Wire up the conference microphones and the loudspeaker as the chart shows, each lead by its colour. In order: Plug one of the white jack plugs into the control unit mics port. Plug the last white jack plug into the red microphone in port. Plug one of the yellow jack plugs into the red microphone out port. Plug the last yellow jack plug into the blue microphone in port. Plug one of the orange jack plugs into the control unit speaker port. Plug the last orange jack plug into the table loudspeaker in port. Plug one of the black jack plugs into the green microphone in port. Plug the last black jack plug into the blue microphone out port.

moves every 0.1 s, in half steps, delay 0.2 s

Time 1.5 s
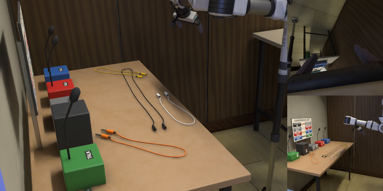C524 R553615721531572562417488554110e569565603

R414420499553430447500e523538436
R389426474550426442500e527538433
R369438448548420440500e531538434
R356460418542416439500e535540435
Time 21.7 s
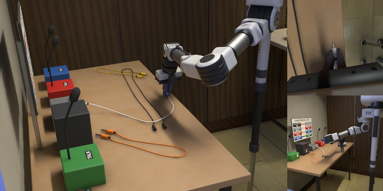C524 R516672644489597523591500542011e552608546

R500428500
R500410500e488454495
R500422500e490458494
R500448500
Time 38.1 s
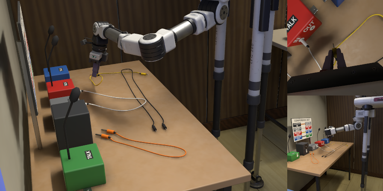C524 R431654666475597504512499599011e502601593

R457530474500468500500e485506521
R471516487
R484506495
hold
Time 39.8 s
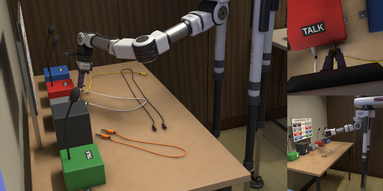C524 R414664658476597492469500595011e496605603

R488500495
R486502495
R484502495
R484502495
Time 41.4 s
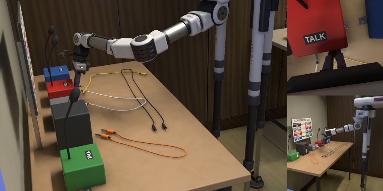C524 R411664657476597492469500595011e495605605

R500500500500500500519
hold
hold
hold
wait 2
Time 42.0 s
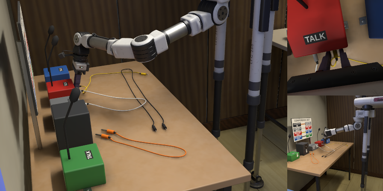C524 R411664657475597492469500595030e495605605

R500496500
R504482500e498484496
R512466505500504500500
R533454522500526498500
R554452539500552498500
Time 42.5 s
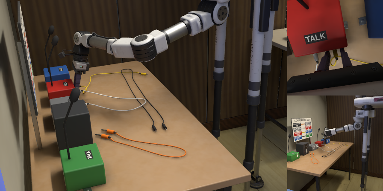C524 R411662657475597492469500595030e495603604

R564464551500572500500e518482467
R568480553500582500500
R566492551500588498500
R564498549502590498500e515500481
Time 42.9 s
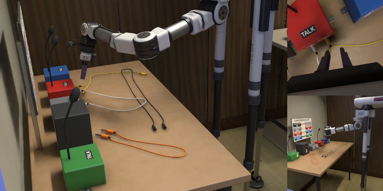C524 R421653665474597501502500600030e497600599

R562500547502590498500
R560500545500590498500
R558500543500590498500
R556500541500592498500e496496504
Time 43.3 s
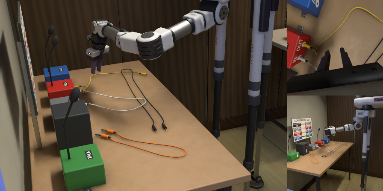C524 R435651675480597516564500577030e501599594

R556500539502592498500e492494510
R556500537502592498500e487496515
R556500535500590498500
R554500535500590500500
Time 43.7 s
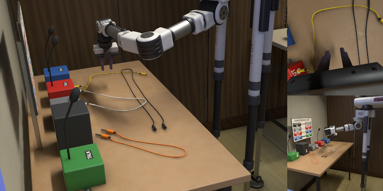C524 R447651685495597525598500519030e500599595

R554500535502592500500
R556500535502592498500e474494537
R557498533500590498500e472486539
R557498533500590500500e472490545
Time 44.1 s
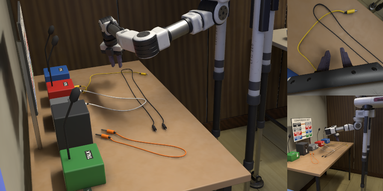C524 R459652692512597523588501453030e496600600

R558502535500590498500e472494549
R560506535500590498500e471494555
R560512537500588500500e473498559
R562520539500586500500e475502563
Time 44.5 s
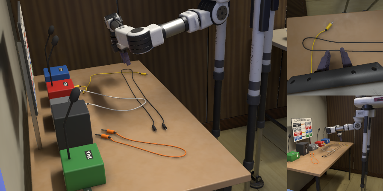C524 R472652700524597510539500408030e490597610

R560540539500580498500e479510563
R552554534500568498500
R535552522500540500500
R516542511500514500500
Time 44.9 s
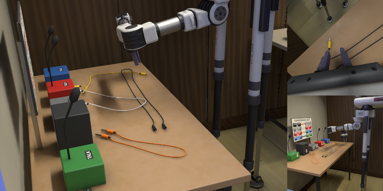C524 R485657708525597494475500403030e485598623

R504524502
hold
R500500500
hold
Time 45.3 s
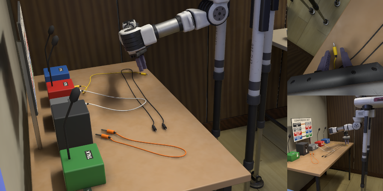C524 R490666711524597489458500409030e484602629

hold
hold
hold
R500500502
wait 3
R500508500500504500500
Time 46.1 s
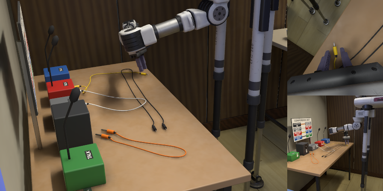C524 R490666712524597489458500409030e484602629

R500516500500508500500
R500520500
R498522500500504500500
R498520498
R500516498
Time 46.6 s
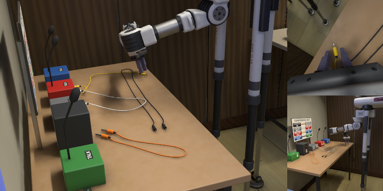C524 R490669712523597488455500411030e484603629

R500512500
hold
R500504500
R500504500500500500470
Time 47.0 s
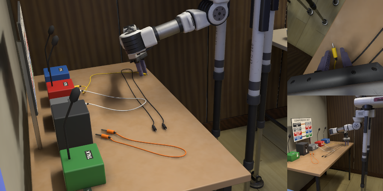C524 R490672711523597488454500411030e485605630

hold
hold
hold
hold
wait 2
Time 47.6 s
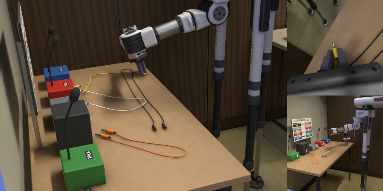C524 R490672712523597488454500411013e485605630

hold
hold
R500484498e496486498
R496464498500494500500e494474496
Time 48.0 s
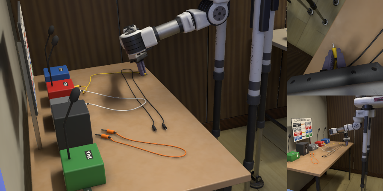C524 R490672712523597488454500411011e485605630

R484442499500468500500
R470430497500440500500
R456434494500422500500
R446446494500414500500e510486460
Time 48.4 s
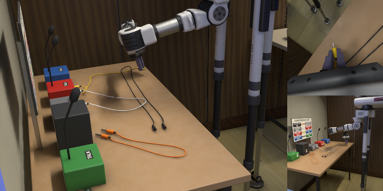C524 R488663711525597492469500405011e484602628

R442464493500410500500e512488461
R438478493500408502500e514496463
R436488493500408502500e514502467
R438494493500408500500e513504471
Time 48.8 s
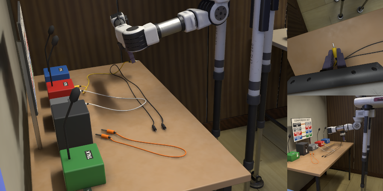C524 R476653710525596509533500406011e486599619

R438498491500408500500e513504473
R438500491500408502500e511502476
R438500489498408502500e509502482
R438500489498408502500e507500486
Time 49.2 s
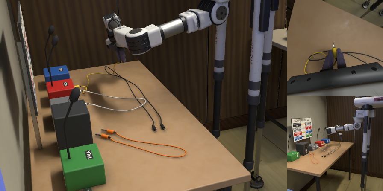C524 R462651708514596523586500449011e489599612

R438502489500408502500e504500492
R439502487500408502500e502500496
R437500485500406502500e498498504
R437500485500406502500e494494510
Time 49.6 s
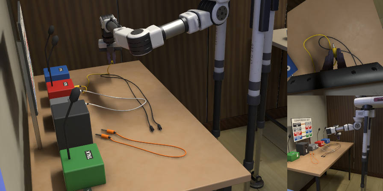C524 R449652705496597526599500515011e491599609

R437500483500408502500
R437502481500408500500
R435506481500408500500e484498533
R433510481498408502500e482496541
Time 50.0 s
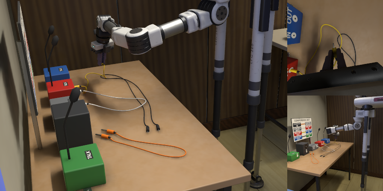C524 R435652701480596518566500575011e490599611

R431520479498410502500e482504549
R431534479500412502500e484512553
R433542479500426502500
R439540481500444502500
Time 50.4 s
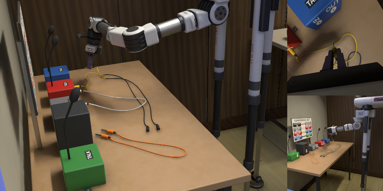C524 R420655697475597501503500600011e486599620

R453530484500468502500
R468518489
R484506495
hold
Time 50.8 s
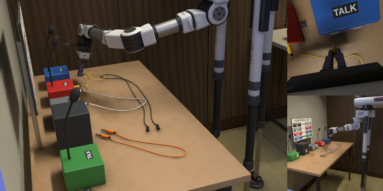C524 R409663693475597492468500595011e484602631

R500500500
hold
hold
R496502502
R492502504
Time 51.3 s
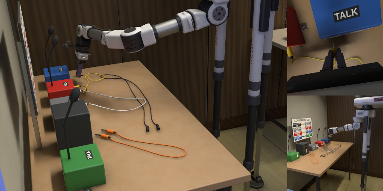C524 R407663693475597492469499595011e484603631

R490502506
R490500506
R490500506
R490500506
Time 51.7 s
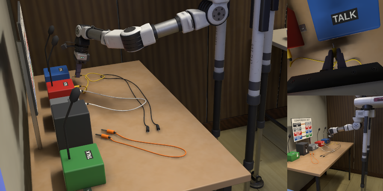C524 R406664693475597492469500595011e483603633

R488500503
R488500499
R488500497
R490500498
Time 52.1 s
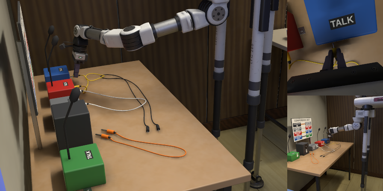C524 R403664694475597492469500595011e483602636

R488500497
R488500495
R486500495
R486500495
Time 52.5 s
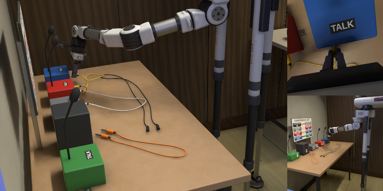C524 R401664694476597492469500595011e482602637

R482500493
R480500493
hold
hold
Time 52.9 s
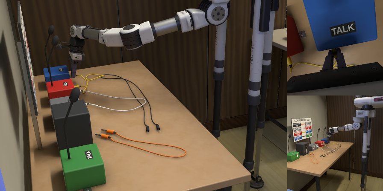C524 R400664693477597493469500595011e482602639

R492500498
R496500498e498490494
R500500498e498492492
R504500500
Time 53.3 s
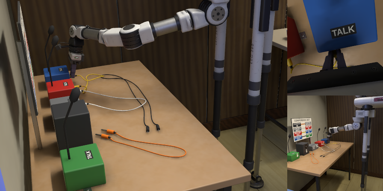C524 R399664693476597492469500595011e482602639

hold
hold
R502500500
R500500498498500498519
hold
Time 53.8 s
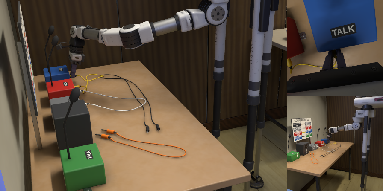C524 R399664693475596493469499595011e482601638

hold
hold
hold
hold
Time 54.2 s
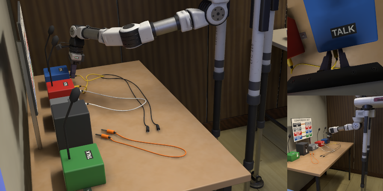C524 R400664693476597492469500595028e482601639

R500498502
R504484502
R510466496
R524450465500504500500
R537446430500508500500
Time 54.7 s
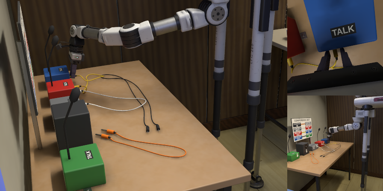C524 R400662693476597492469500595030e482600639

R547462402502510500500e531492381
R549482388502514498500e544498378
R551494382500516498500e556504380
R551500382500518498500e563506389
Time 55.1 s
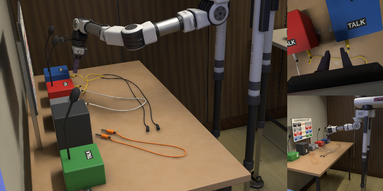C524 R407652680474596493474500597030e486598620

R551502382500520498500e573510395
R552502380500522498500e579508404
R551502382500522498500e584504410
R551502382500522498500e588502418
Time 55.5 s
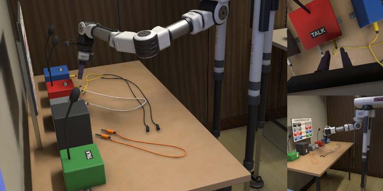C524 R418651655474596497487500599030e499599596

R551502382500522498500e591506428
R551500382500522498500e593502436
R551500384500522498500e593498444
R551502384500522498500e588496454
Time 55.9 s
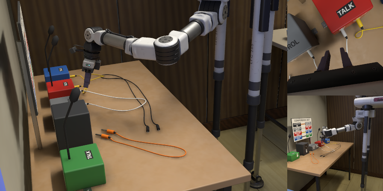C524 R429652629474596501504500600030e519600578

R549502384500522498500e588500462
R549500384500522500500e588500468
R549500384500520500500e579500476
R549502382500518498500e573498481
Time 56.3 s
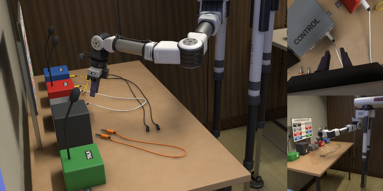C524 R440652604475597505520500598030e539600567

R551508384500518498500e567502487
R549518386500516500500e560504491
R543540400500514500500e548518498
R536560418500510500500e532524501
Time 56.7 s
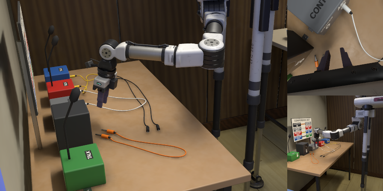C524 R452652579476597509534500594030e555600563

R522560449
R509546478500502500500
R502524496
R500508500
